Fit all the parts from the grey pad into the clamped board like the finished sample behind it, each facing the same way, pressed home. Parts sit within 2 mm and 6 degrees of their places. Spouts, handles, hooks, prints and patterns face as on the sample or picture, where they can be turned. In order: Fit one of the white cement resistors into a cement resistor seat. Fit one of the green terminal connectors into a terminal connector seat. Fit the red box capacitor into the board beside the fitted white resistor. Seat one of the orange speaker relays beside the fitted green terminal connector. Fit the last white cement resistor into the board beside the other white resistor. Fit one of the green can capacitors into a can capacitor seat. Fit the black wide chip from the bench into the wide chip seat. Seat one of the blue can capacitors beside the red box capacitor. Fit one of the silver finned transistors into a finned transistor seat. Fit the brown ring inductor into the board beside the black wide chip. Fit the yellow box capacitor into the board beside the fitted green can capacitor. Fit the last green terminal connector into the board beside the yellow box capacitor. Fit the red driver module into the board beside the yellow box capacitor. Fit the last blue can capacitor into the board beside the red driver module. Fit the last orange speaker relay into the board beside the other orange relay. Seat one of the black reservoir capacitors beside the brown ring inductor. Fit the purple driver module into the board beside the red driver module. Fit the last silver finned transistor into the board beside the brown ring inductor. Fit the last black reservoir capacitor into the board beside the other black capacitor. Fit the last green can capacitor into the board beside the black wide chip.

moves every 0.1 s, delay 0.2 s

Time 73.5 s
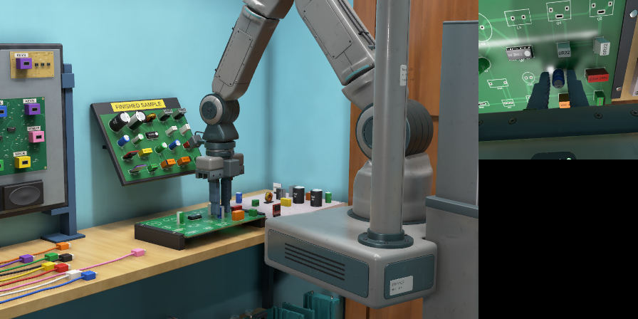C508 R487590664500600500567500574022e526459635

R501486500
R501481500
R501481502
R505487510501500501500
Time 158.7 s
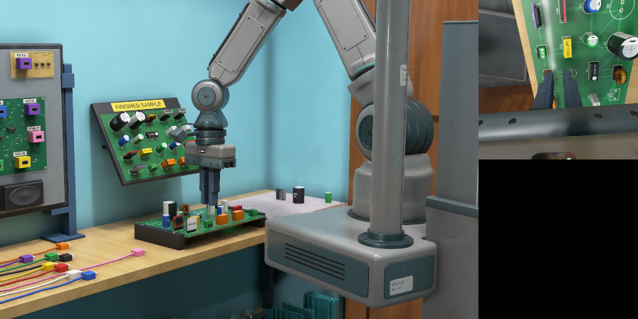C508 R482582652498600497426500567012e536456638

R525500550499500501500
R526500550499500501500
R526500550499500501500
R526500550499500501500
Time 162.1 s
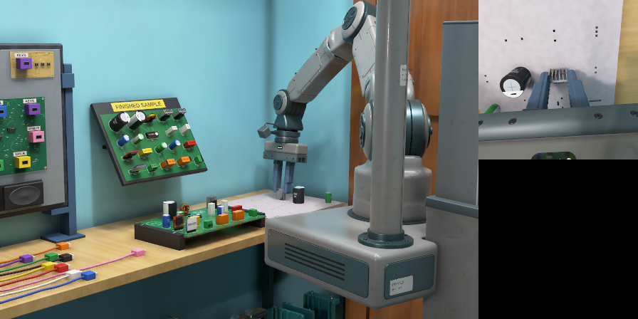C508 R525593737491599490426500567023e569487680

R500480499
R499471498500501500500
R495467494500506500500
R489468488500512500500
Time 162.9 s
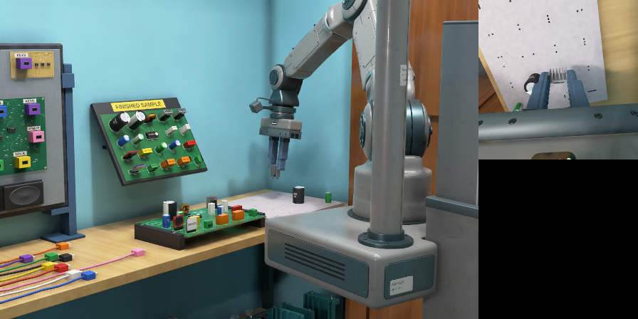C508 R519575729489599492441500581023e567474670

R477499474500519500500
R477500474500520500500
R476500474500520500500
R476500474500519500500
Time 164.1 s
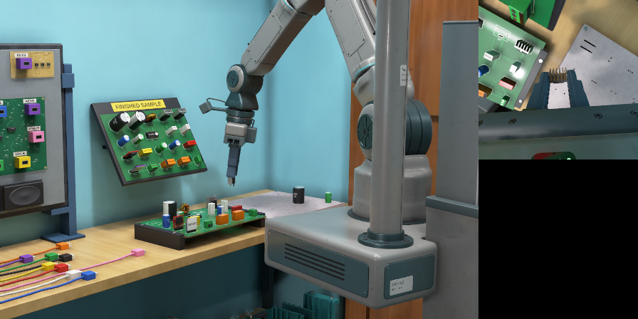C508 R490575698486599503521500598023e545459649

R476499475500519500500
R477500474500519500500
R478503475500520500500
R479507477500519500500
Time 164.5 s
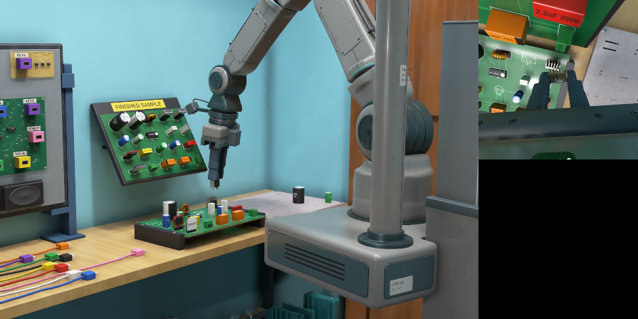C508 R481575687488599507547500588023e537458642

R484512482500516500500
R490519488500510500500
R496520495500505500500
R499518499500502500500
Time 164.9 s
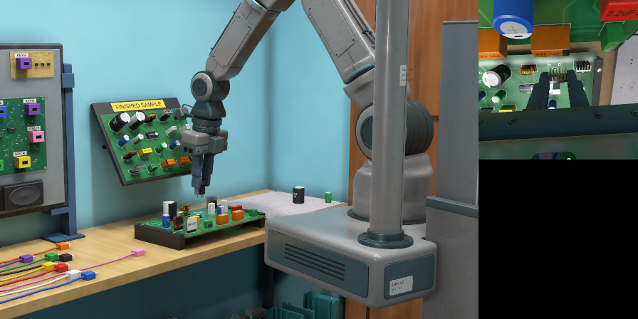C508 R474580679489599509565500576023e529459637

R500511500
hold
R500501500
hold
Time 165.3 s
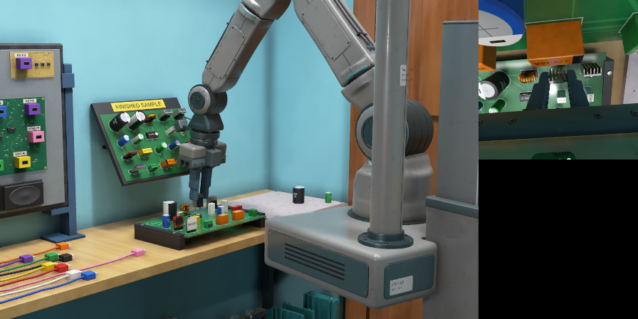C508 R473585679490599509567500575023e526461638

hold
R500501500
R500503500
R500505500
R500506500
R500507500
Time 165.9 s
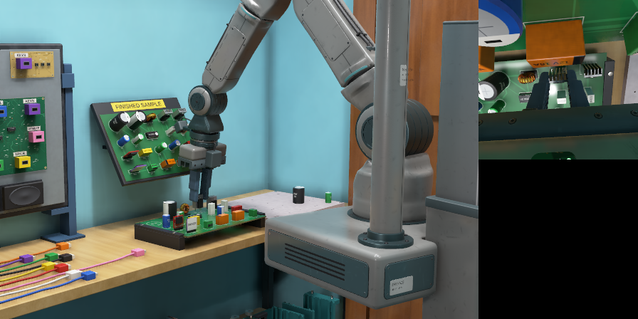C508 R473586679489599509566500575023e526462639

R500510500
R499512500
R499511501
R499511501
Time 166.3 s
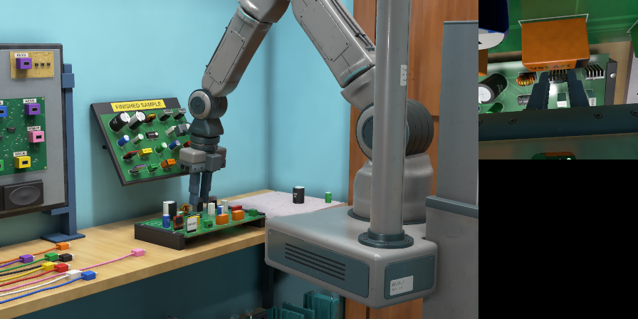C508 R473588679489599510566500575023e524463640

hold
R500507500
R500503500
R500501500
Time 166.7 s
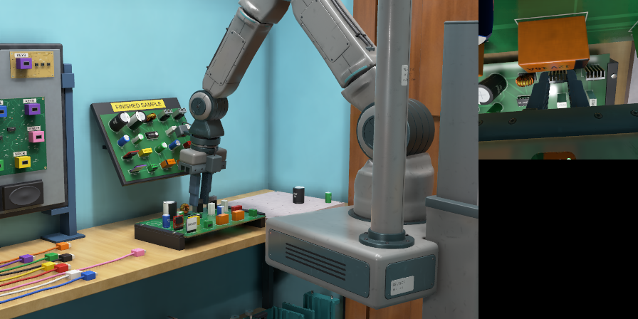C508 R473588679489599509566501575023e525463640

R500499500
hold
R500498500
hold
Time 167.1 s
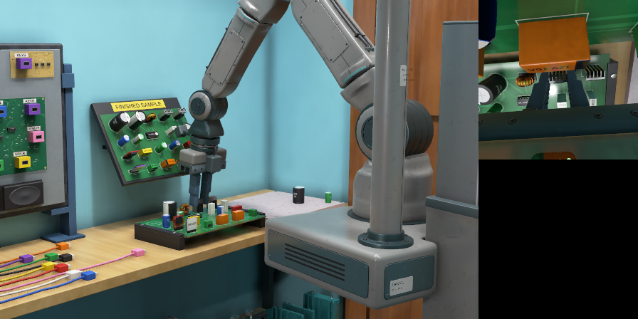C508 R473588679489599509566500575023e525463640

hold
R500498500500500500510
R500498500500500500507
R500499500
hold
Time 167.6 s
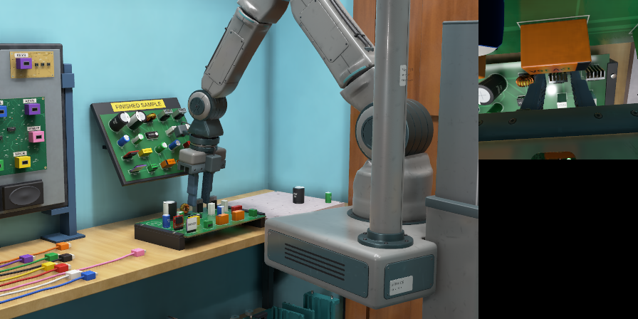C508 R473588679490599509566500575033e525463639

R500497500
R500491500
R501486500
R501485500
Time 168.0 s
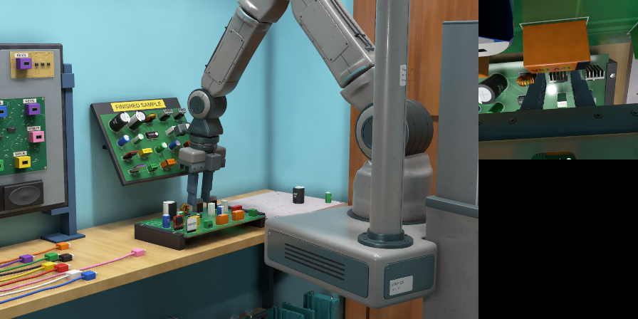C508 R473587679490599509566500575033e525463639

R505488504
R512494509
R523499517
R533500525
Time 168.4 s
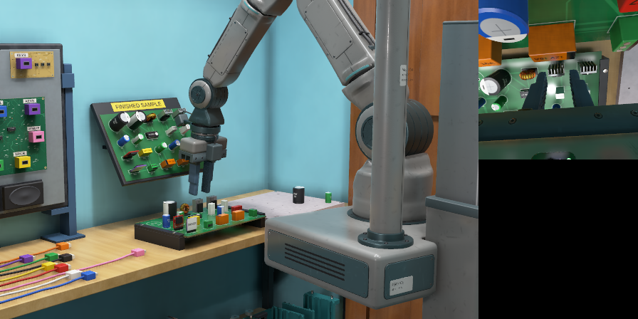C508 R475582681490599509566500575030e529460638

R539500531500500500511
R542500533
R543500532
R543500532
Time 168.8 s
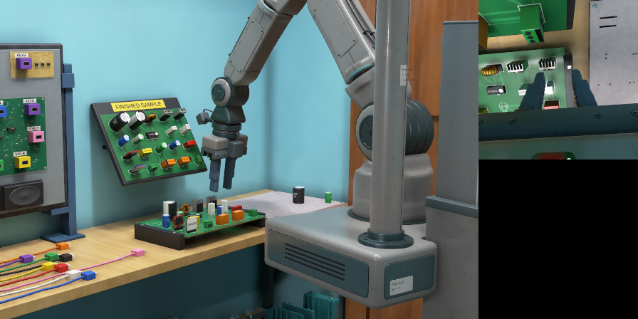C508 R490582692490599509566500575041e537459644

R543500533
R543500533
R543500533500501500500
R543500533
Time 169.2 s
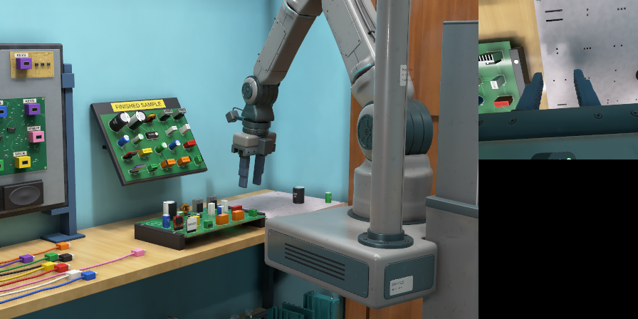C508 R508582706490599509566500575041e547459650

R543501533
R543500533500500500500
R538502530
R531506524
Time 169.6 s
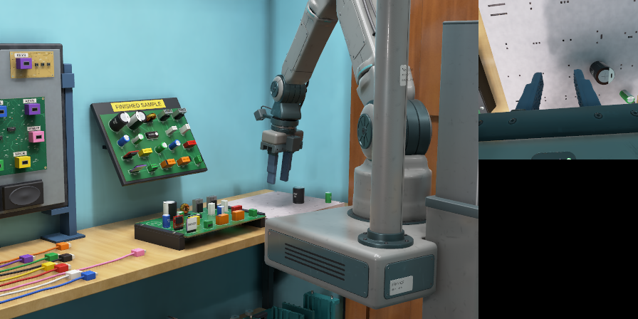C508 R524582718490599509567500574041e554461655

R521509516
R512510508
R504507503
R501504501
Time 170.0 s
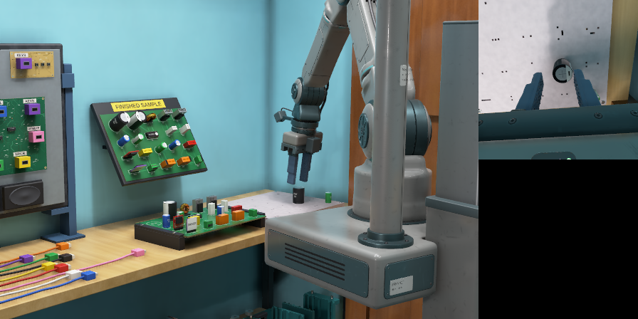C508 R535584726490599509567500574041e562465661

hold
hold
hold
R500504500
R500509500
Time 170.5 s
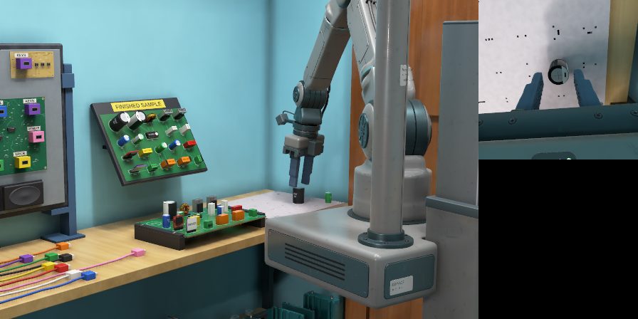C508 R536586727490599509567500574041e562466662

R500513500
R500513500
R500509500
R500505500
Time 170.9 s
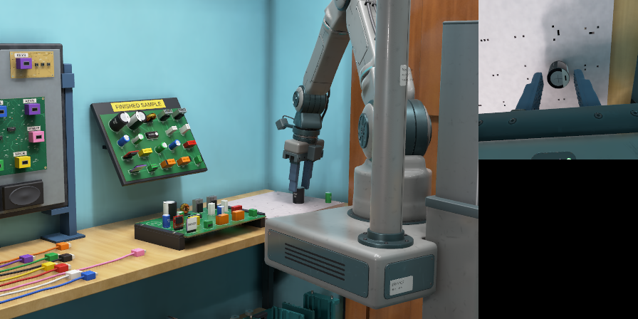C508 R536590727490599509567500574041e562468665

R500502500
hold
hold
R500500500500500500460
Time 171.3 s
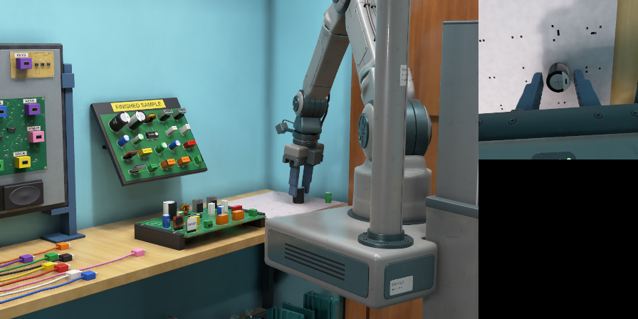C508 R536592727490599509567500574041e561469665

hold
hold
hold
R500496500
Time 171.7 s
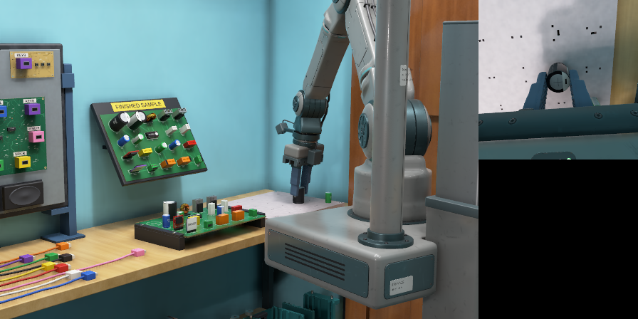C508 R536592727490599509567500574028e561469666

R500489500
R499480499
R498471498
R493466493
R484465486
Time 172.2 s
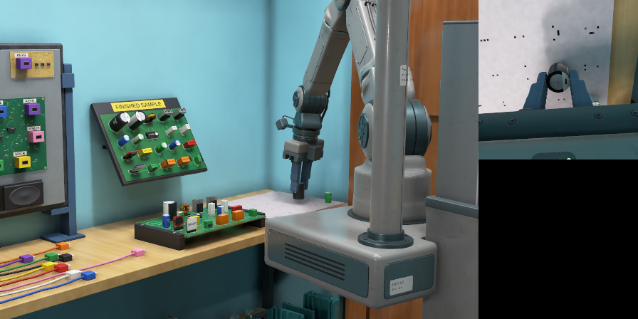C508 R536588727490599509567500574028e562467663

R474472476
R464481468
R459491463
R457496462
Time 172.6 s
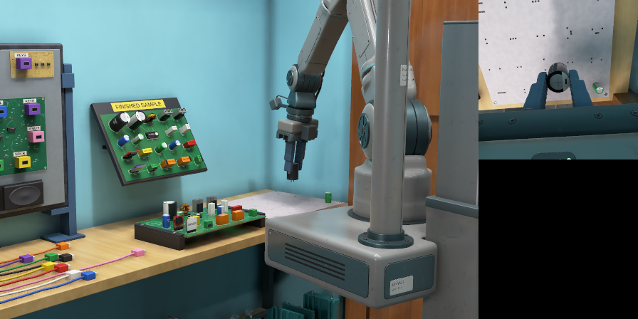C508 R528574720490599510567500574028e558458651

R458499462
R458500462
R457500461
R457500461
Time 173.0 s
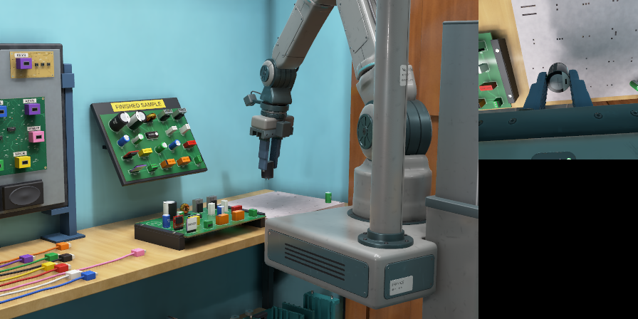C508 R510572704490599510567500574028e550454643

R457499462
R458500462
R457500462
R457500461
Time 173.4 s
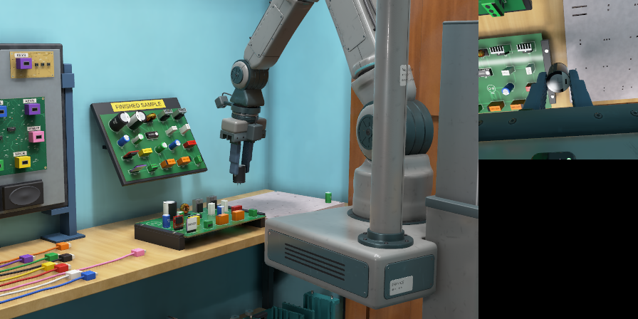C508 R493572688490599509567500574028e542453636

R457500461
R458500462
R458500462
R457500462
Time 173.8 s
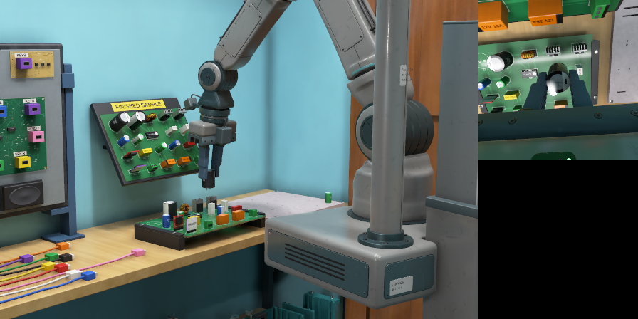C508 R477572674490599509567500574028e535454632

R459500463
R462500466
R470504474
R481511483
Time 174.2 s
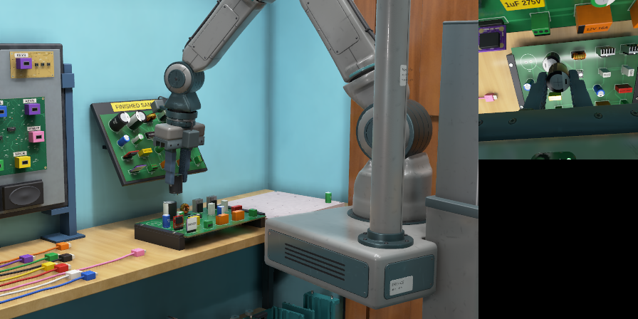C508 R458572657490599509567500574028e524457625

R491518492
R497522497
R499522499
R500519500
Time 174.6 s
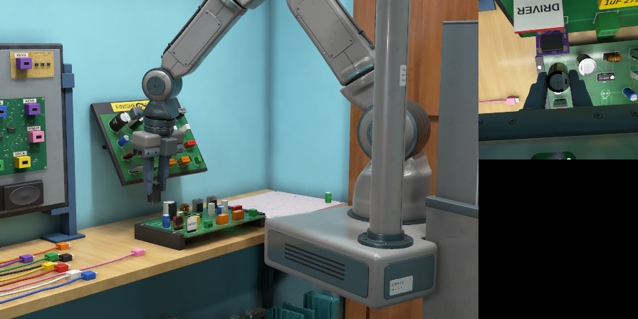C508 R451576650490599509567500574028e519459624

R501512500
hold
hold
hold
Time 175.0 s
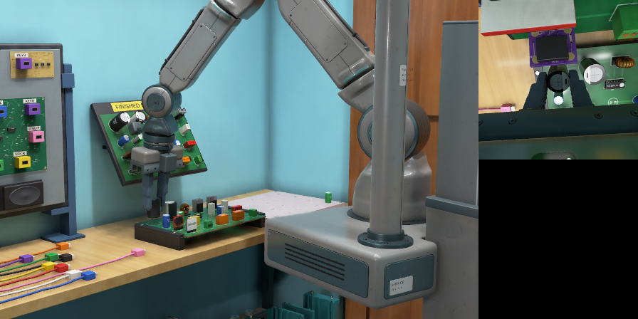C508 R451584650489599509567501574028e515463625

hold
R500502500
R500504500501500500500
R500505500
R500505500
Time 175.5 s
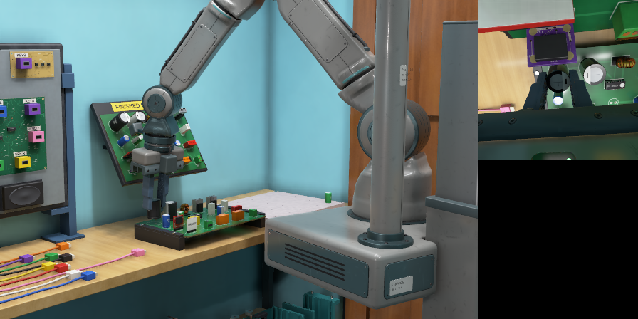C508 R451584650489599509567501574028e515463625

R500507501
R500510501
R500512501
R500514501
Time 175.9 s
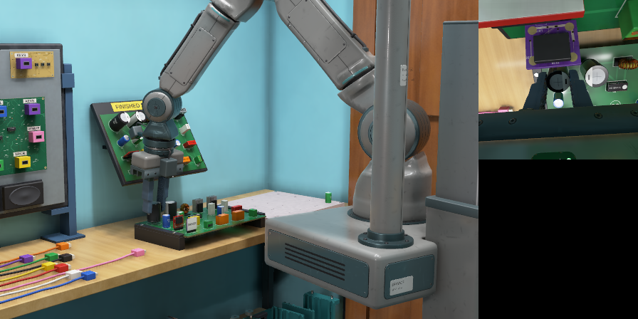C508 R451586650489599510567500574028e513464625

hold
hold
R500507500
R500503500
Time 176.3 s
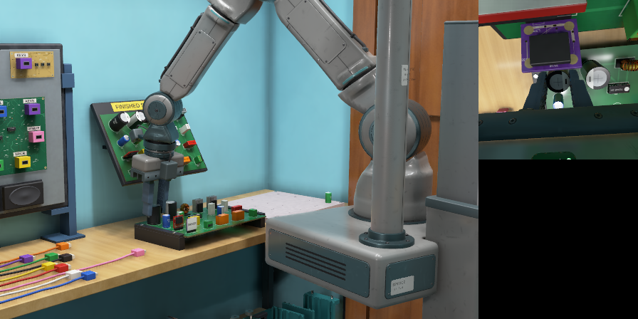C508 R451587650489599510567500574028e512465625

R500500500
R500498500
hold
hold
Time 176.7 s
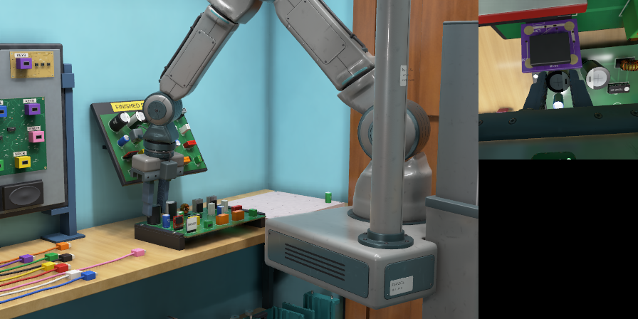C508 R451587650489599510567500574028e513464625

R500498500500500500510
R500498500500500500508
hold
hold
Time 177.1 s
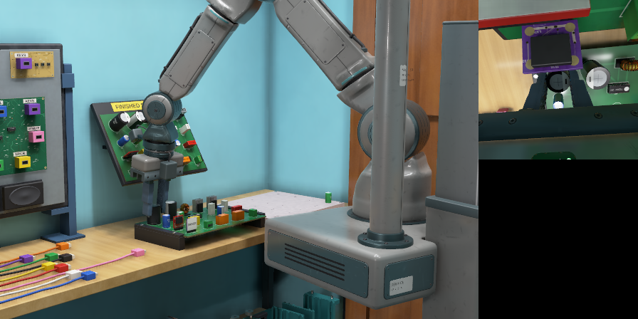C508 R451587650489599510567500574038e513464625

R501497500
R501490500
R501483500
R501480501
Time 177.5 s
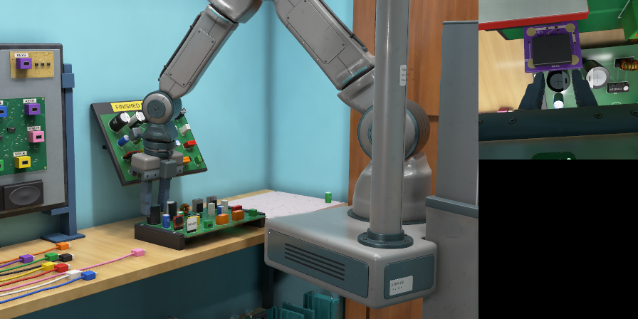C508 R451586650489599510567500574036e513464625

R505484504499500499500
R513492510
R523497518498500498500
R535500525
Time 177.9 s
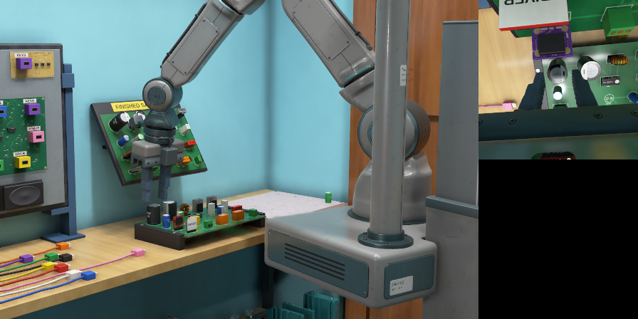C508 R452579651490599509567500574036e518460625

R542500531498500498500
R546500533498500498500
R546500534498500498491
R546500534498500498500
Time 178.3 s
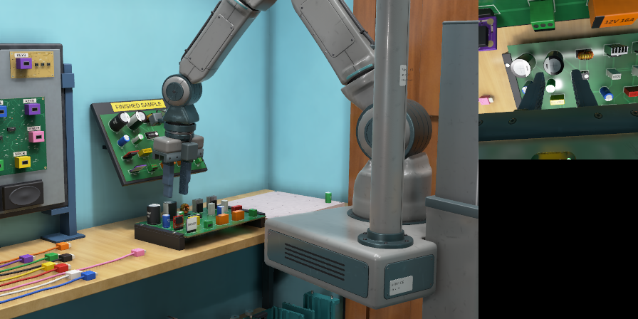C508 R467579662492599507567500574036e527457631

R546500534498500498500
R546500533498500498500
R545500534498500498500
R546500534498500497500e523500517
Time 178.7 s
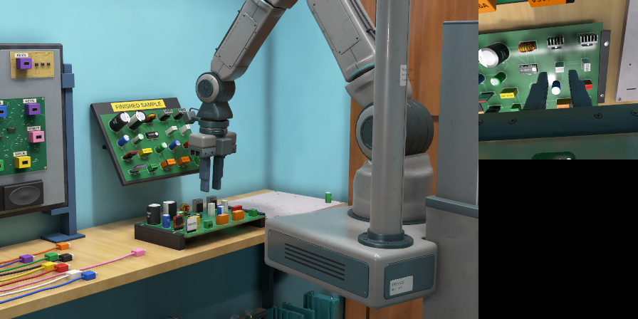C508 R485579676495600504567501574027e536456638

R546500534
R546500534499500498500
R546500534498500498500
R546500534498500498500
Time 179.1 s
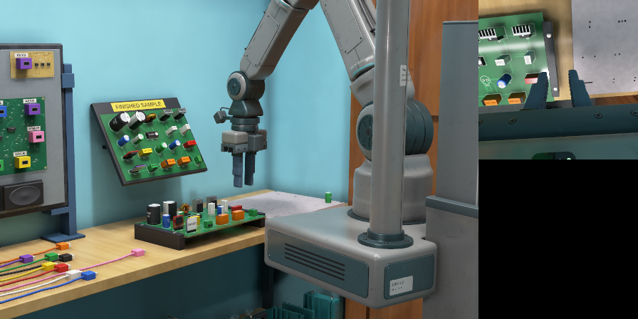C508 R504579690498600502567500575027e546456644

R546500534498500498500
R545500533499500498500
R545500534498500497500
R546501534
